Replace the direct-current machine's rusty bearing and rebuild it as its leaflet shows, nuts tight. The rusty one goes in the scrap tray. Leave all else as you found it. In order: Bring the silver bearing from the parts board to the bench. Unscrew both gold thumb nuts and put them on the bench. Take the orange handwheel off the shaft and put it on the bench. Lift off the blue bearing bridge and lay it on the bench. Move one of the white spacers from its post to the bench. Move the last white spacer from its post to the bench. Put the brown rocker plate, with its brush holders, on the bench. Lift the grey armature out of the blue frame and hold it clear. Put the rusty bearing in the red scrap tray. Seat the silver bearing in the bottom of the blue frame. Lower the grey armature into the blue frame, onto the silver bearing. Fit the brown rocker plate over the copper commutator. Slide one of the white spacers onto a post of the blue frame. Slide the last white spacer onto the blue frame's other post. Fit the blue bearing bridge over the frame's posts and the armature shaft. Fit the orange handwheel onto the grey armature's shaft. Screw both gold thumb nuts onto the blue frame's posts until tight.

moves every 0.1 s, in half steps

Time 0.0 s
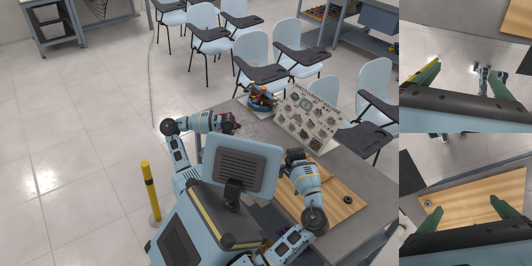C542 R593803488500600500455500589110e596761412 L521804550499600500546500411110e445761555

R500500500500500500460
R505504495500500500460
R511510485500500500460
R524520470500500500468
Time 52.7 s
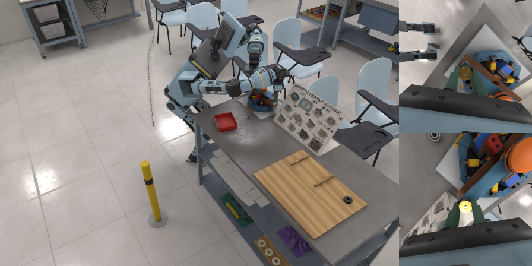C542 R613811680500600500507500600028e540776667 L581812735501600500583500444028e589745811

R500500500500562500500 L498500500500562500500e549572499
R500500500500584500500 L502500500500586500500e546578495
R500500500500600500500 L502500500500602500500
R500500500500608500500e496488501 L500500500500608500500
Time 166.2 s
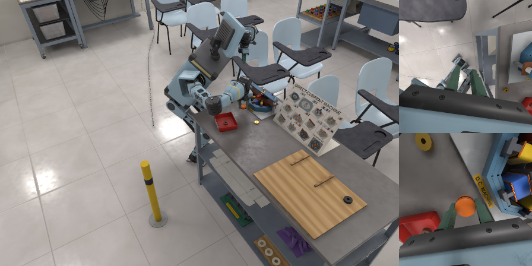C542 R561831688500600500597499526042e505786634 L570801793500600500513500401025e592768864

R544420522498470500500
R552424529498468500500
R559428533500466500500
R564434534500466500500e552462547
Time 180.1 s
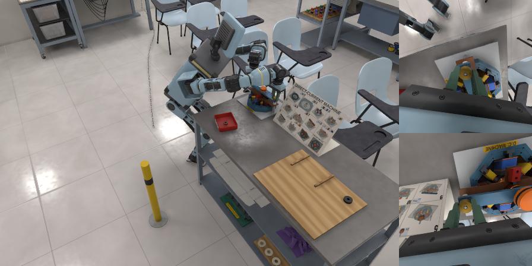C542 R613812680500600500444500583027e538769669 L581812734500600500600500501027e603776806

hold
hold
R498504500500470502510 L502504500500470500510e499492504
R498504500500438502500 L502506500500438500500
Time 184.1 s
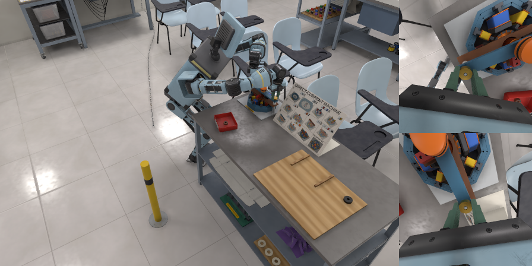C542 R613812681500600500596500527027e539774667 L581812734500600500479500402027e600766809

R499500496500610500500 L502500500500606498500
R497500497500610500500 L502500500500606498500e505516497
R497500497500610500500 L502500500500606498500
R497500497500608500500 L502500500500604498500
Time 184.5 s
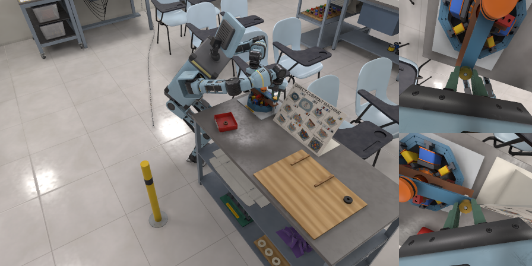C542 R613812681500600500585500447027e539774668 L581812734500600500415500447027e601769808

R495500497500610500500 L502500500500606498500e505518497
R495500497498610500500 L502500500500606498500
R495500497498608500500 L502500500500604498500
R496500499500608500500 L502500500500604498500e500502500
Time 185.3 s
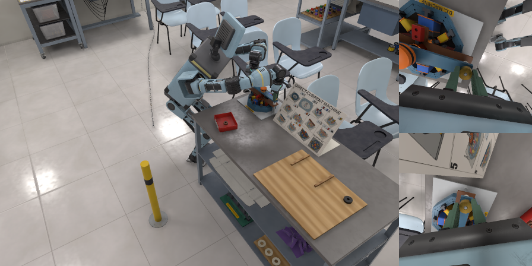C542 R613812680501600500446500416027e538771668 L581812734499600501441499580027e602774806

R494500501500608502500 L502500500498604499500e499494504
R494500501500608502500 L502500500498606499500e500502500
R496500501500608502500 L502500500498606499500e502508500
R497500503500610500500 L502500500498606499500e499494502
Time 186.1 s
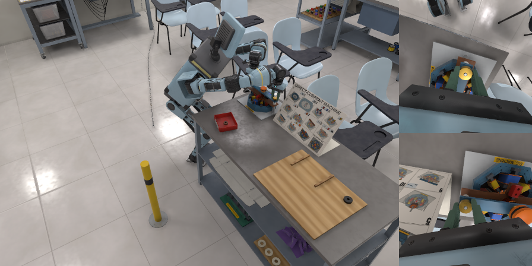C542 R613812680500600500426500568027e538769668 L581812734500600501587500549027e602775806

R499500502500558500500 L502500500498594499500e504514499
R498500500500524500500 L502500500498576499500
L502500500498548500500
R500500500500500500500 L502500500500520500500
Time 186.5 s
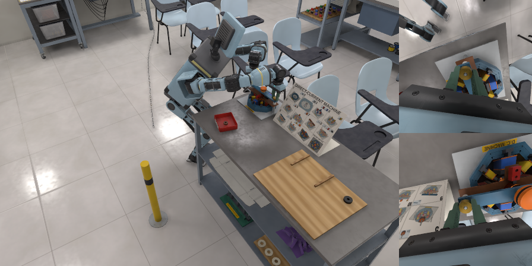C542 R613812680500600500446500584027e537768669 L581812734500600500600500495027e603778806

hold
hold
R500500500500470500510 L502500500500470500510
R500500500500438500500 L502500500500438500500
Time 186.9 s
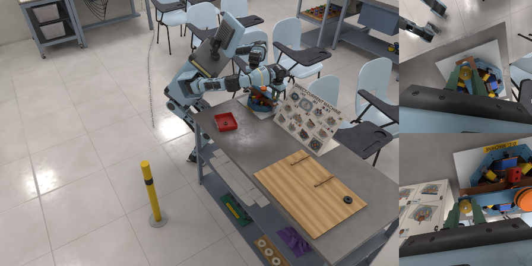C542 R613812680500600500439500579030e537768668 L581812734500600500600500501031e603778806

R500500500500416500500 L502500500500414500500e498484507
R500500500500398500500 L500500500500398500500
R500500500500392500500 L500500500500392500500e496478507
R500502500500392502500 L500500500500392500500
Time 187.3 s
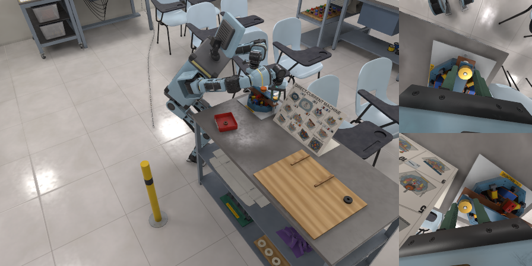C542 R613812680500600500402500518037e538770668 L581812734500600500573500568037e602774807

R500502500500392502500 L500500500500392500500e494474508
R500500500500392500500 L498500500498392500500
R500498500500392500500 L498500500498392500500
R500500500500392500500 L500500500500392502500e493478504
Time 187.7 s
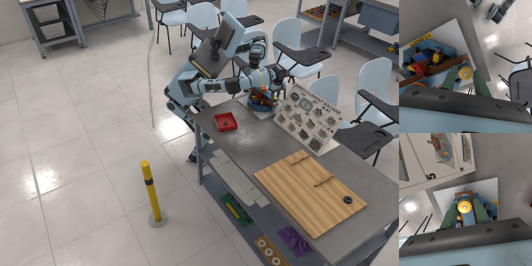C542 R612812680500600500415500448037e538771668 L581813734500600500509500600037e601769808

R500502500500392500500 L500500498500392502500
R500500500500390500500 L500500498500390502500e489470505
R500500500500390500500 L500500500500390500500
R500500502500390500500 L500498500500390500500
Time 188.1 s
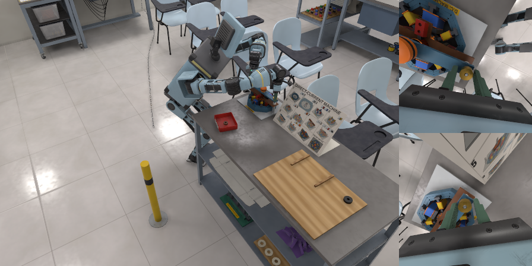C542 R613812680500600500491500400037e538773667 L581812734500600500426500567037e599763809

R500500500500390500500 L498500500500392502500e489474505
R500500500500390500500 L500500500500392502500
R500500500500392502500 L500500500500392500500
R500500500500392502500 L500500500500392500500e484470504
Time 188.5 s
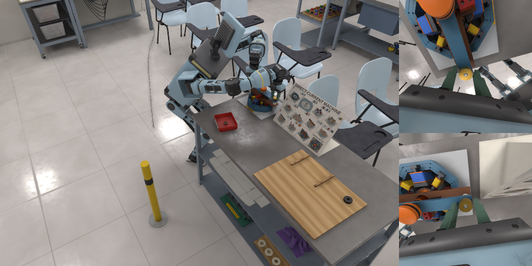C542 R613812680500600500568500427037e539774667 L581813734500600500401500490037e597758810

R500500500500392500500 L500500500498392500500
R500500500500392500500 L500500500500390500500e482470504
R500500500500392500500 L500500500500390502500
R500500500500390500500 L500498500500390502500e478466501
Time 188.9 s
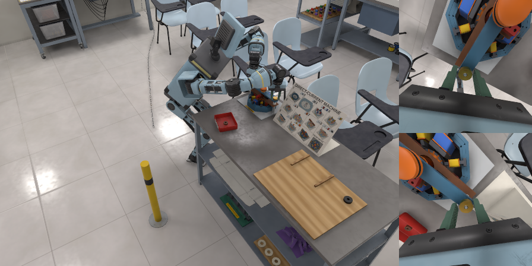C542 R613812680500600500600500501037e539775667 L581813734500600500441500419037e593751811

R500500500500390500500 L500500500500392500500
R500500500500390502500 L500500500500392500500e475466500
R500500500500396502500 L500500500498396500500e488484501
R500500500500402500500 L500498500498400500500
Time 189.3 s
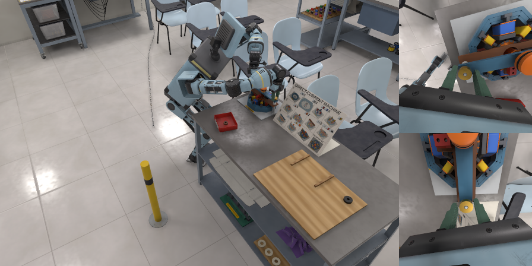C542 R613812680500600500574500567037e539776667 L581812734500600500509500400037e588745811

R500500500500410500500 L500500500500410502500e502502501
R500500500500424500480 L500500500500426500480e515520501
R500500500500450500500 L500502500500452500500e517522502
R500500500500478500500 L502500500500478500500e515520501
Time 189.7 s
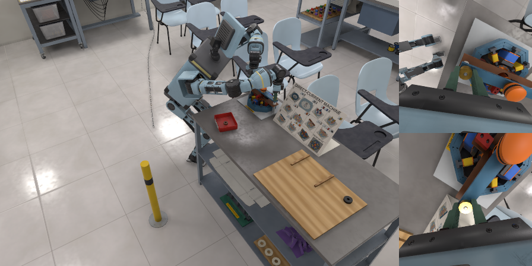C542 R612812680500600500518500598027e539776667 L581812734500600500568500426027e590747811

R500500500500518500500 L502500500500518500500e529542499
R500500500500554500500 L502500500500556500500e542568496
R500500500500582500500 L502500500500582500500e538566495
R500500498500600500500 L502500500500600500500
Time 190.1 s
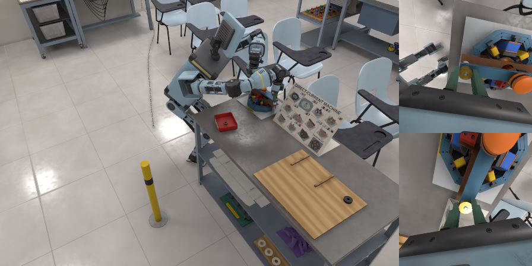C542 R613812681500600500550500586027e539776667 L581812734500600500539500408027e597759810

R500500498500608500500 L502500500500608498500
R500500498500610500500e499490502 L502500500500610498500e509522496
R500500498500610500500 L502500500500610498500
R499500496500610500500 L504500499500610498500
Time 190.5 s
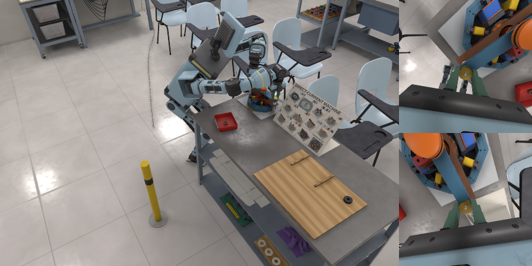C542 R613812681500600500598500521027e539774667 L581813735500600500458500409027e600765809

R499500496500606500500 L504500499500608498500e503510497
R497500497500606500500 L504500499500606498500
R497500497500608500500 L503500497500606498500e505516497
R497500497500608500500 L501500498500608498500
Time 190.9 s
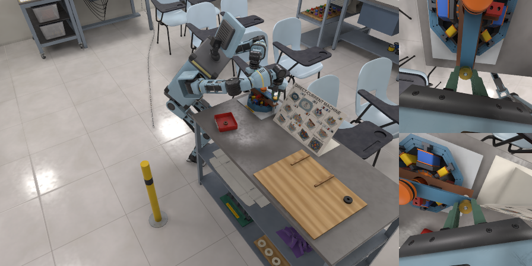C542 R613812681500600500583500444027e539774667 L581813735499600501405500468027e601769808

R495500497500610500500 L501500498498610499500e505518497
R495500497498610500500 L501500498498610499500
R495500497498610500500 L501500498498610499500
R494500499500608500500 L501500498498610499500e505522497
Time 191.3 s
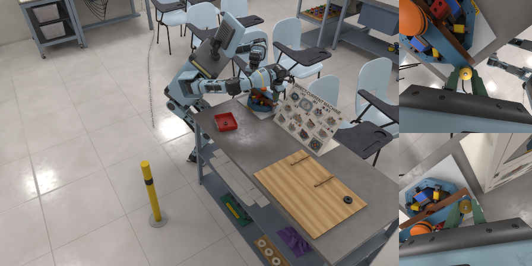C542 R613812681501600500524500403027e539773667 L581813735499600501408499539027e602774807

R494500499500610500500 L501500498498610499500
R494500499500610502500e496488501 L501500498498610499500e503518497
R494500499500608502500 L501500498498610499500
R494500501500608502500 L501500498498610499500
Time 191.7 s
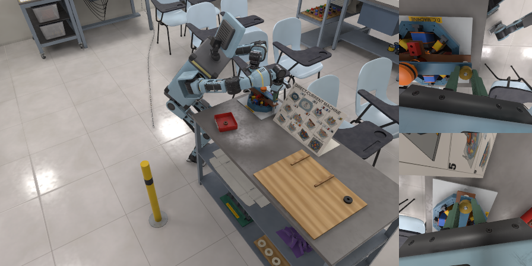C542 R613812680501600500436500423027e538771668 L581813734499600501477499597027e603778805

R494500501500608502500 L501500498498608499500e504514499
R494500501500604502500 L501500498498606499500e501500504
R495500503502606501500 L502500500498608499500e499492506
R497500503502608500500 L502500500498608499500
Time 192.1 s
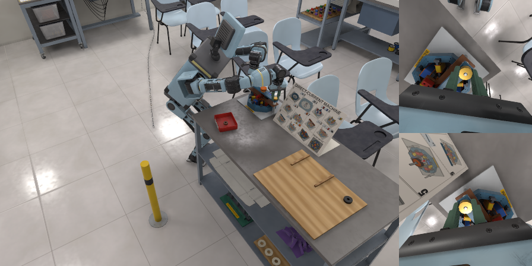C542 R613812680500600500400500494027e538770668 L581813734500600501555499583027e603779805

R497500503500608500500 L502500500498608499500e502510500
R497500503500606500500 L502500500498606499500e499494506
R499500502500596500500 L502500500498598499500
R499500502500584500500 L502500500498586499500e498486509
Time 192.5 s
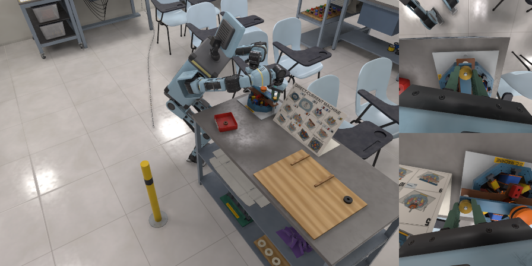C542 R613812680500600500426500567027e538768668 L581813734500600500598500519027e603780805

R499500502500560500500 L502500500500562500500
R500500502500526500500 L502500500500528500500
hold
hold
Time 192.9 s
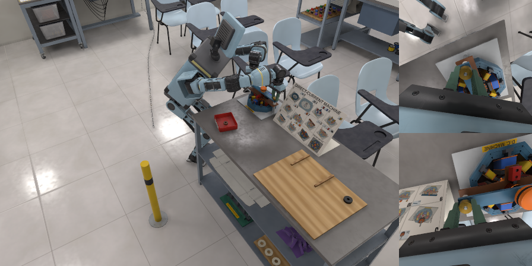C542 R613812680500600500447500585027e538768669 L581813734500600500600500492027e603778805

R500500500500470500510 L502500500500470500510
R500500500500438500500 L502500500500438500500e497484505
R500500502500414500500 L500500500500414500500
R498500500500400500500 L500500500500400500500
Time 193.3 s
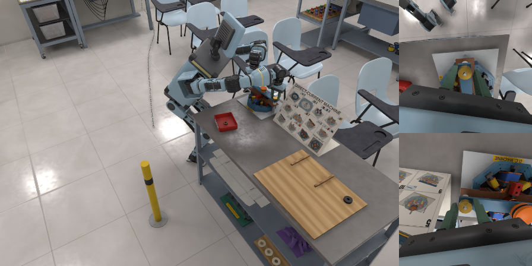C542 R613812680500600500423500564037e538769668 L581813734500600500597500523037e603776806

R500500500500392500500 L500500500498394500500e496478507
R500502500500390500500 L500500500498392500500
R500500500500392500500 L498500500500390502500
R500500498500392502500 L500500500500392502500e493476506
